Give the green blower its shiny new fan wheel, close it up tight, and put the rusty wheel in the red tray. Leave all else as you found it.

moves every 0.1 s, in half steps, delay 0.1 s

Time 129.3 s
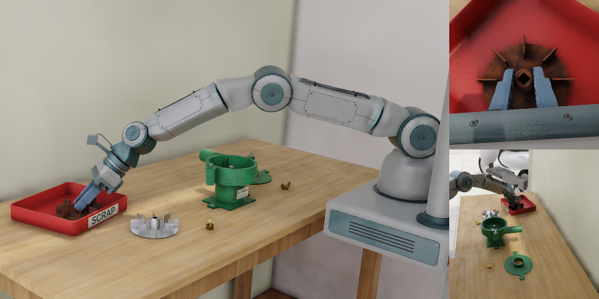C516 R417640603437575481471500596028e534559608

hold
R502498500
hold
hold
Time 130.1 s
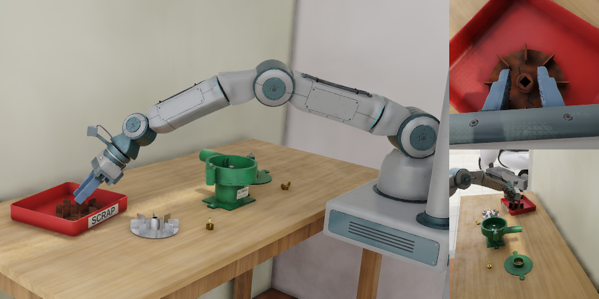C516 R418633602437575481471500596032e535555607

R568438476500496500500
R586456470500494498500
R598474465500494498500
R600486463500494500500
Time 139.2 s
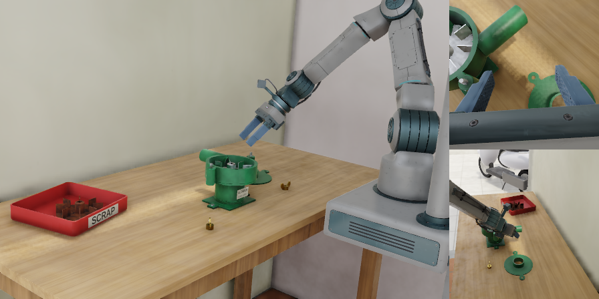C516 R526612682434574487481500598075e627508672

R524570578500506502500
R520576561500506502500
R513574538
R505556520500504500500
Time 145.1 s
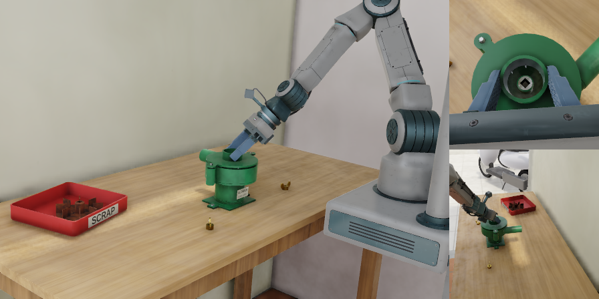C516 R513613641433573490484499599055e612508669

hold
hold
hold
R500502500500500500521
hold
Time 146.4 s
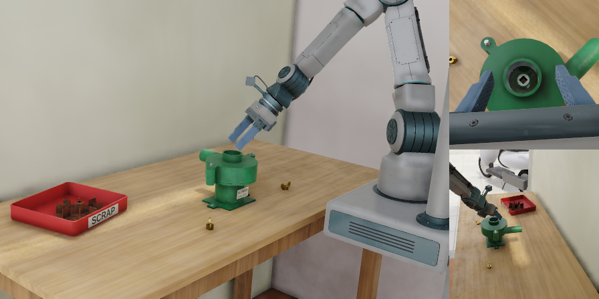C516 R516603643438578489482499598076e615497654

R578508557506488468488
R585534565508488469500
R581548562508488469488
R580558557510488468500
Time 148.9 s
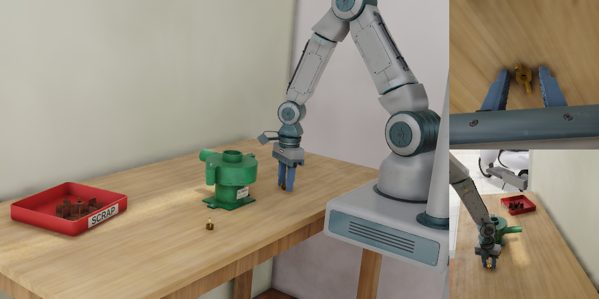C516 R558644674500600500459500591036e590506655

R500500500
hold
hold
hold
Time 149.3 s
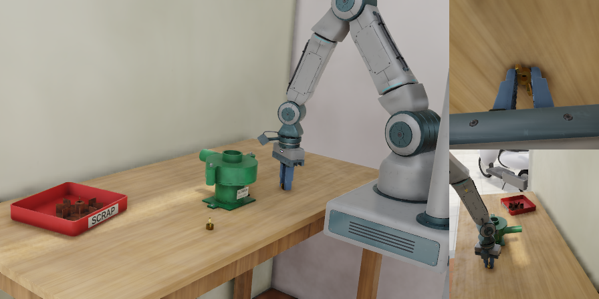C516 R558644674500600500459500591017e590506655

R500488500
R498472500500498500500
R493450496500486500500
R485434492500474500500
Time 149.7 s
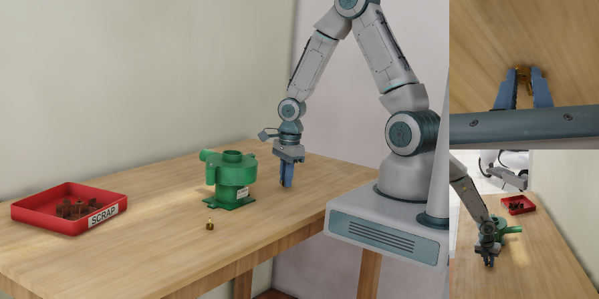C516 R558641674500600500458500591017e591504654

R479426486500466500500
R471424482500462500500e541472469
R464426479500462500500
R458428479498462500500
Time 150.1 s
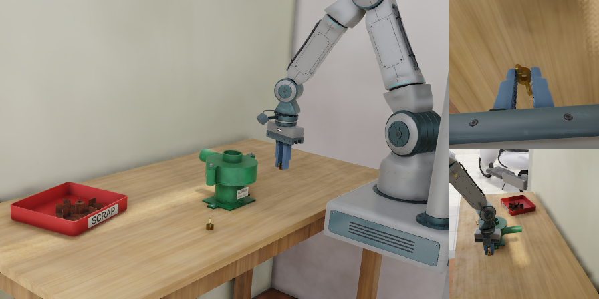C516 R553626671500600501437500578017e599498647

R455432474498462500500
R453434474500462500500
R451436473500462502500
R448440470500464502500
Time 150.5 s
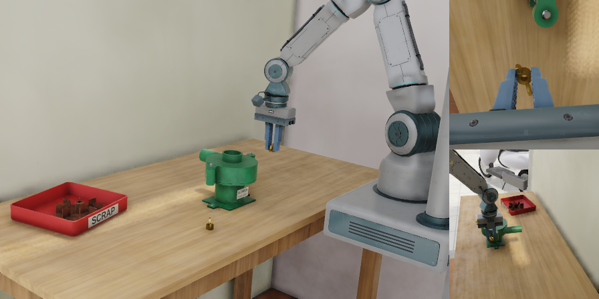C516 R544612666500600501419500558017e603494641

R444446469500464500500
R444458469500464500500
R453486474498466500500
R465514483498474500500
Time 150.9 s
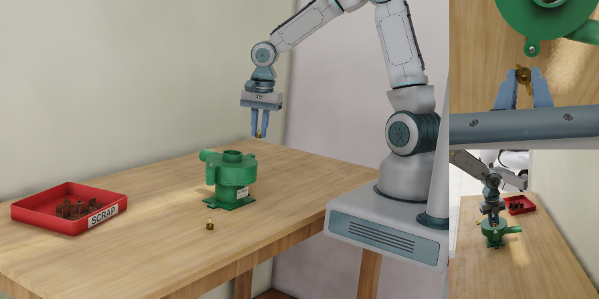C516 R532602660500600500406500535017e602493638

R482520491500484500500
hold
hold
hold
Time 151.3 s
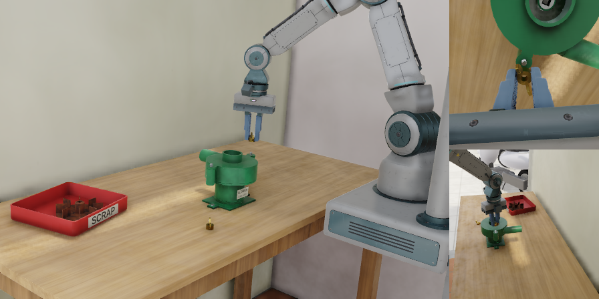C516 R529605658500600500403500526017e599495641

R500524500
R500546500e482516524
R500544500e482516524
R500526500
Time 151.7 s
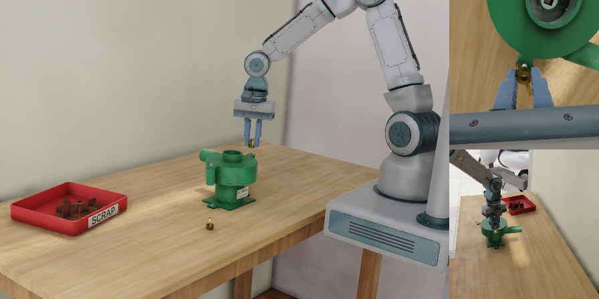C516 R529610658500600500403500526017e597497643

R500514498
R500514500
R500510500
R500504500500508500500
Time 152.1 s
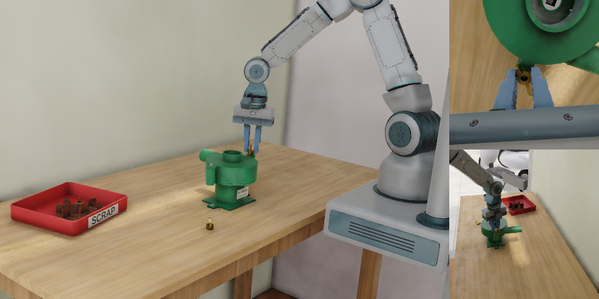C516 R529613658500600500403500526017e595498645

R500504500500548500500
R500504500500590500500
R500504500500614500500
R500504500500618500500e487498478
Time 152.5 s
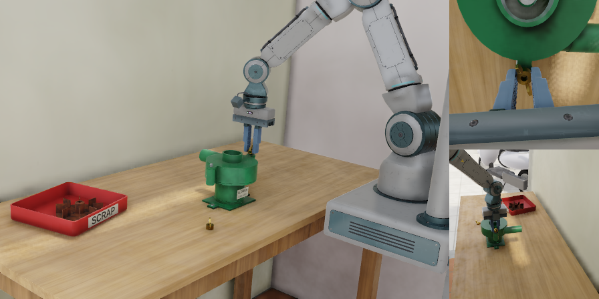C516 R529613658500600500422500562017e594497643

R500504500500620500500
R500504500500612500500
R500498500500574500500
R500494500
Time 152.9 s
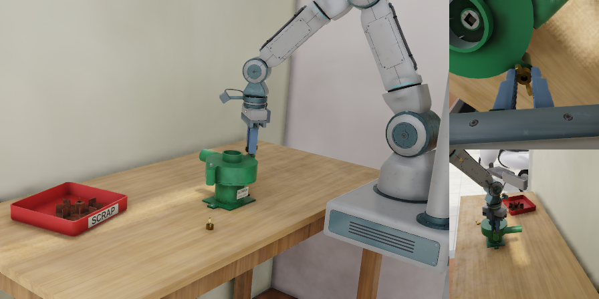C516 R529613658500600500489500599017e592497638

R500492500
R500492500500502500500
hold
hold
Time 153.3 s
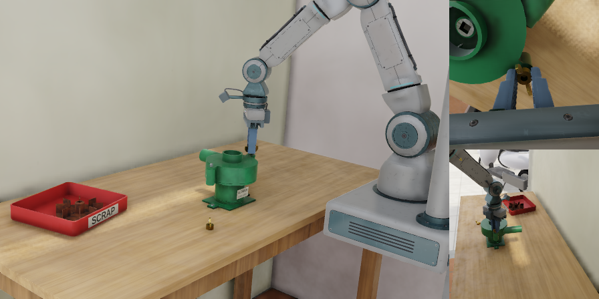C516 R529613658500600500495500600017e591496636

R500492500500500500527
hold
hold
hold
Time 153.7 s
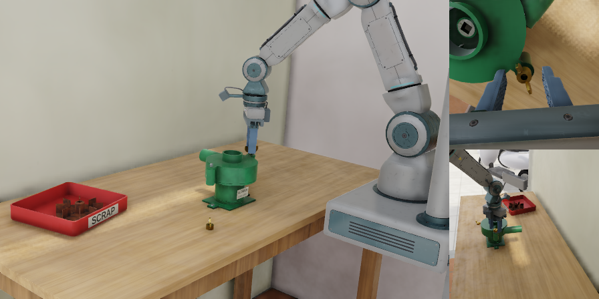C516 R529612658500600500495500600044e592496636

R500500502
R496494507
R488488515
R469490525500494500500
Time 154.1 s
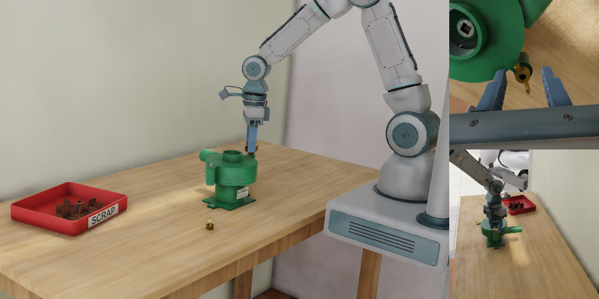C516 R528611659500600500495500600044e592496636

R457496532500488500500
R469500540500484500500
R499500545500484500500
R534500537500484500500
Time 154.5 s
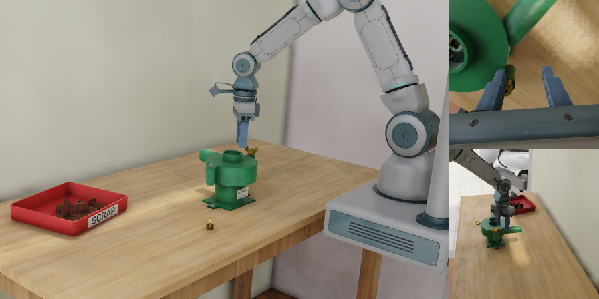C516 R522611666500600500487500599044e588499640

R557500519500484500500
R560500490500484500500
R549500469500484500500e535480482
R516502454500484500500e516488485
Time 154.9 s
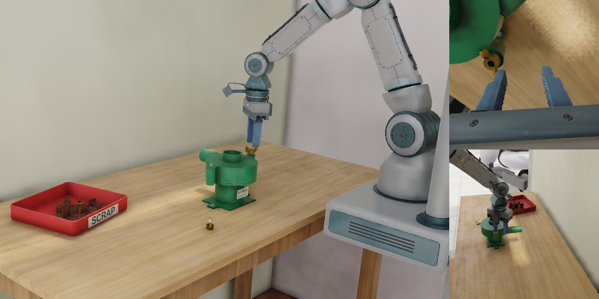C516 R532611668500600500476500597043e594497640

R484502450500484500500e494498490
R450500463500484498500e473512501
R432500483500484498500
R436500509498484500500
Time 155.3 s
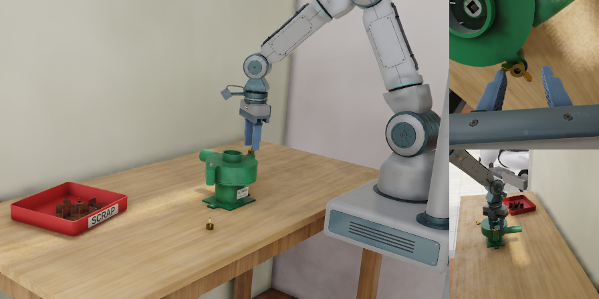C516 R527611660500600501465500594044e594496639

R453500530498484501500
R489500545500486502500
R519500546501486502500
R549500533502484500500
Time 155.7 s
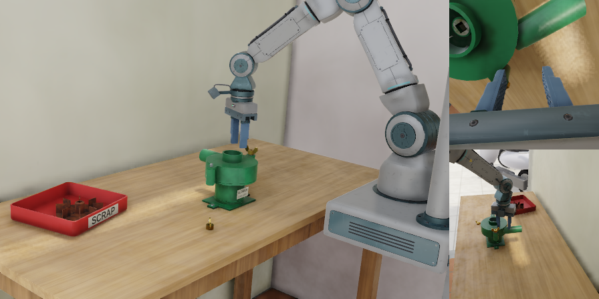C516 R521611666500600500455500589044e588501643

R561500511500484500500
R553500485500484500500
R530500462500484500500
R496500450500484498500
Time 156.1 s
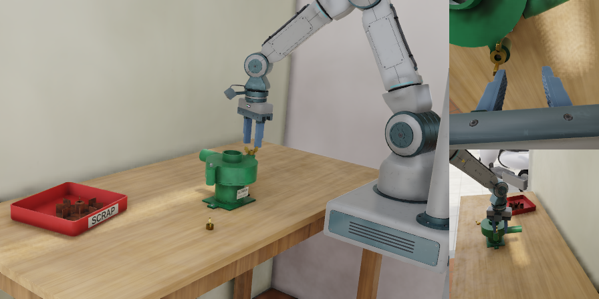C516 R531611667499600500445499584043e595497643

R466502448500484498500
R441502464500484500500
R433500487498484500500
R448500518498486500500e471524532
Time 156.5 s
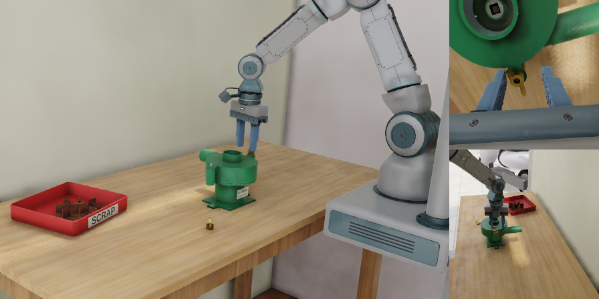C516 R523611658500600501436499577044e592498640

R473500541500486500500
R510500552500484502500
R538500547500484502500
R556502524500484500500
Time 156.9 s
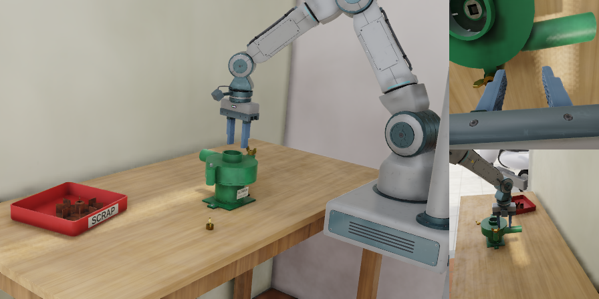C516 R520611665500600500428500569044e588501646

R557500502502484500500
R536500470500484500500
R515500450500484500500
R480500441500484498500
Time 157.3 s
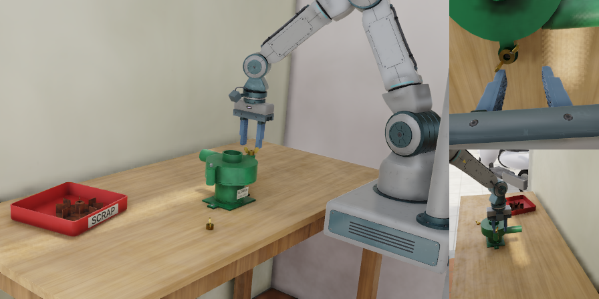C516 R529611664499600500421500561043e595498644

R453500449500484500500
R439500470500486500500
R444502500500486500500e467524525
R466500530500484500500
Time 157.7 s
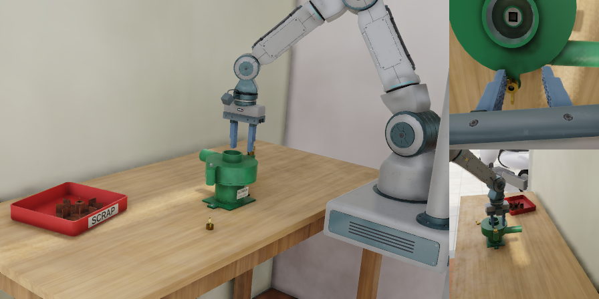C516 R521611656500600501415500552044e590499643

R493500552498484501500
R526500554500484502500
R546500545500486500500
R552500515500484500500
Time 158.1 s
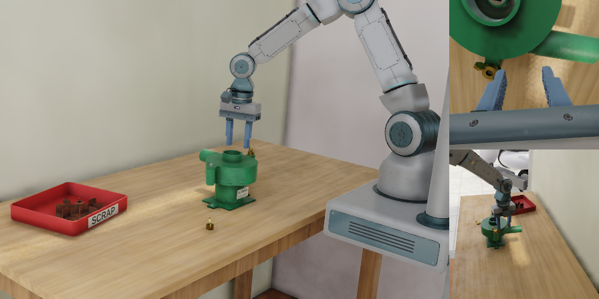C516 R521612665500600500409500542043e590502649

R547500485500484500500
R526500463502486500500
R503500453500488498500
R494500467
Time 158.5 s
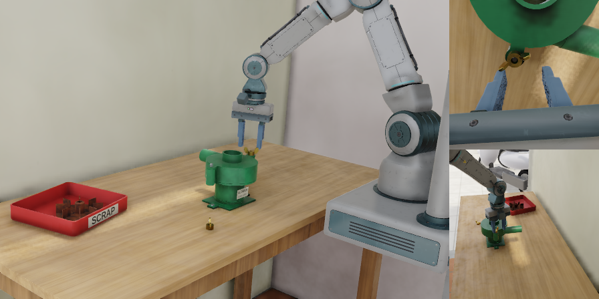C516 R528612662499600500405499532044e595498646

R496500484
R500500498
hold
R500498502500498500500
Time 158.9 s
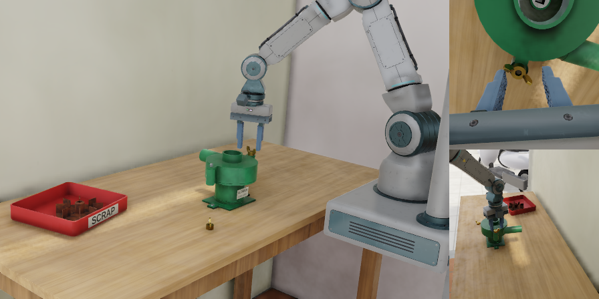C516 R527612659500600500405500530044e595498645

R500484500500484500500
R500472500500468500500
R505476497500460502500e522494503
R509492496500458500500
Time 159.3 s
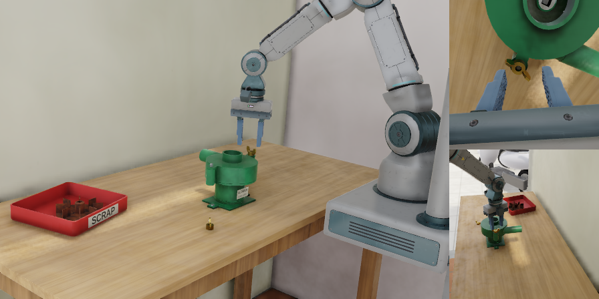C516 R527608659500600500401500516044e596497644

R511510497500458500500
R507524498500458500500
R504532499500458500500
R502534500500462500500
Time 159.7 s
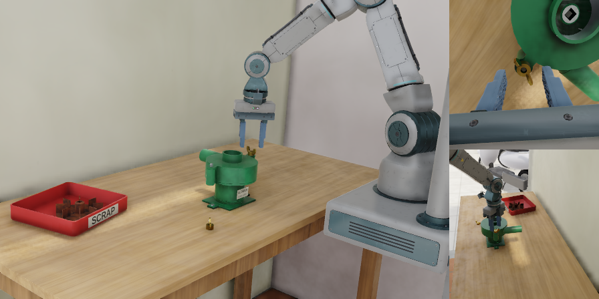C516 R529611658500600500401500486044e598498647

R500522500500476500500
R498510500500490500500
hold
R500500500500500500460
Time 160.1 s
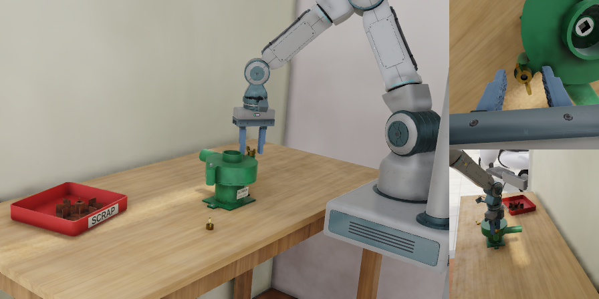C516 R529615658500600500404500471044e596500650

R502498500500500500460
R502498500500500500462
hold
R500498500500508500500
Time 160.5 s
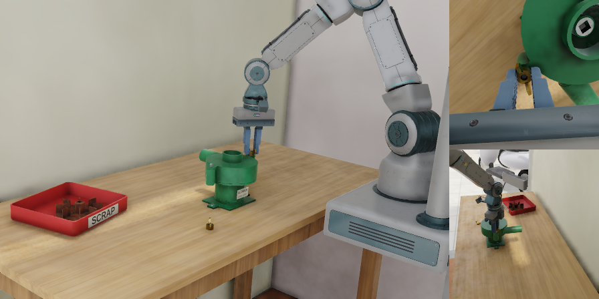C516 R529615658500600500404500471017e596500650

R500498500500548500500
R500498500500590500500e491494477
R500498500500612500500
R500498500500616500500
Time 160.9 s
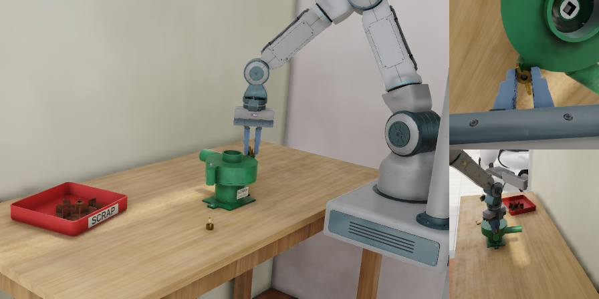C516 R529615658500600500401500513017e595499647

R500498500500618500500
R500498500500612500500
R500498500500576500500
hold
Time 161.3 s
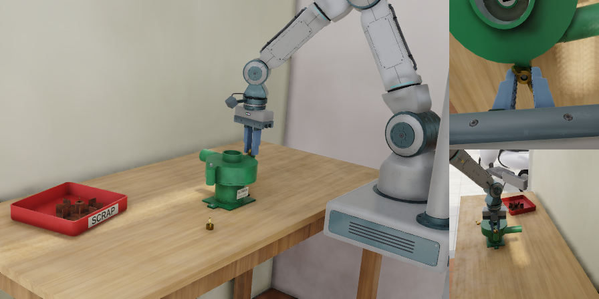C516 R529615658500600500437500578017e593498641

hold
hold
R500498500500506500500
R500498500500506500523
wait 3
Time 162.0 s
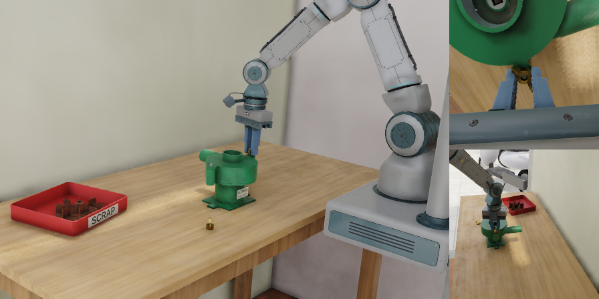C516 R529615658500600500441500581017e592497640

hold
R500500500
R500496500
R500474500e516492496
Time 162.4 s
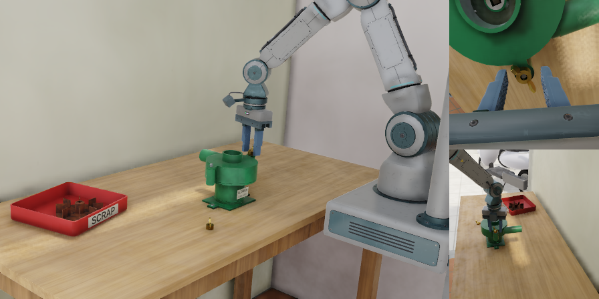C516 R529614658500600500443500582040e592497640

R500448494500498500500e526484486
R489440470500490500500
R476448440500482500500
R466474413500476500500
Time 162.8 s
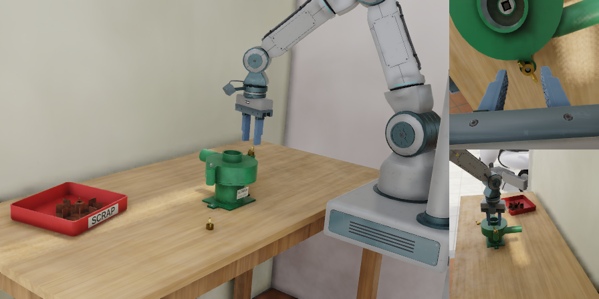C516 R528605654500600500440500580040e596495637

R461494401500474500500
R460514397500474500500
R458522397500474500497
R460528397500474500500e452520492
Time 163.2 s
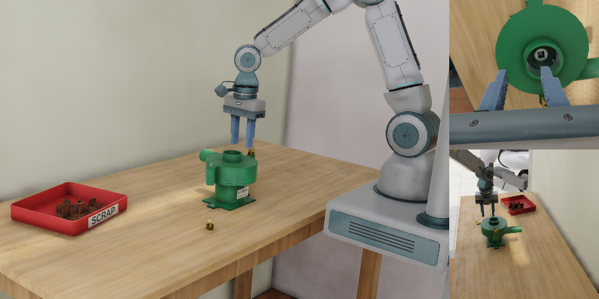C516 R519604635500600500426500568038e593495632

R459534399500474500500e446524495
R461540401500474500500
R462544404500474500500
R464552406500474500500
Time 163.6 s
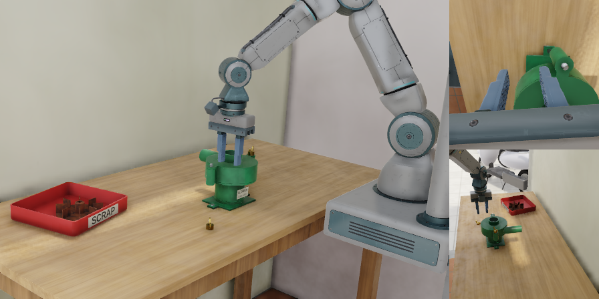C516 R511612614500600500415500553037e581499630

R465558411500474502500
R467568417500474502500
R471574429500476500500
R478576449498478500500e439554487
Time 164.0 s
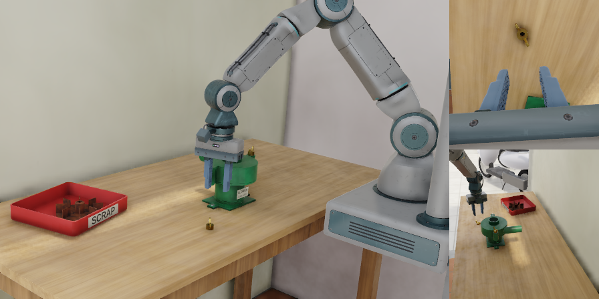C516 R504624596500600501407500536037e567508625

R487570470498482501500e454546495
R497544489500490502500e473526499
Re490508498
hold
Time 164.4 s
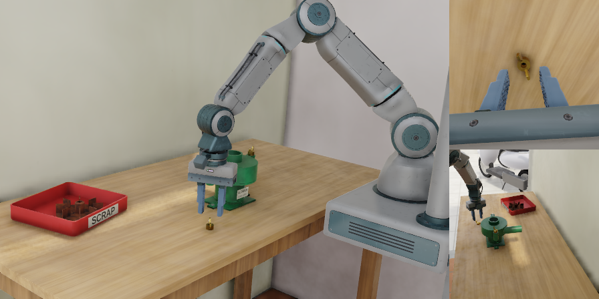C516 R502636590500600500403500526037e557517622

hold
hold
R500508500
R500520500
R500540500
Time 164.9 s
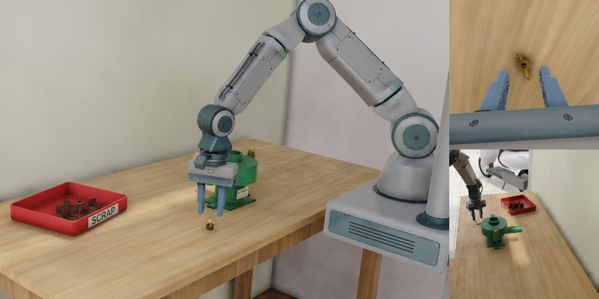C516 R502636590500600500404500526037e557517622

R500548500
R500536500
hold
hold
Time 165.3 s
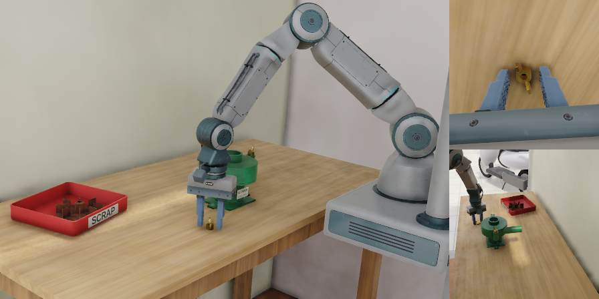C516 R502644590500600500404500526037e553521621

R502498499500500500462
hold
hold
R500500500
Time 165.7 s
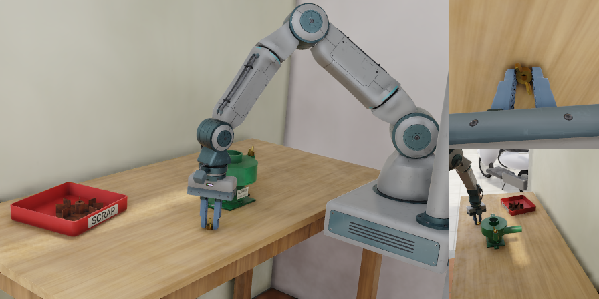C516 R502644590500600500404500526017e553521621

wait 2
R500488500
R500472502500498500500
R499444510500492500500
R500424523500488500500
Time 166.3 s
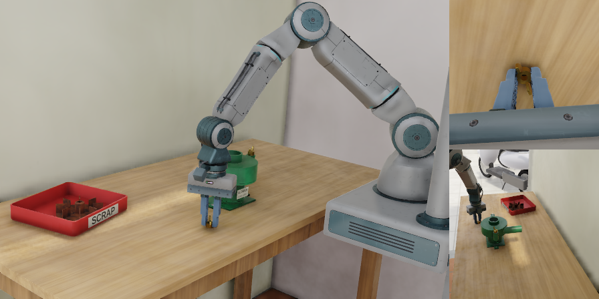C516 R502642590500600500403500526017e554520621

R499412537500484500500e546460538
R500410548500484500500
R498414557498482500500
R499418560498482500500
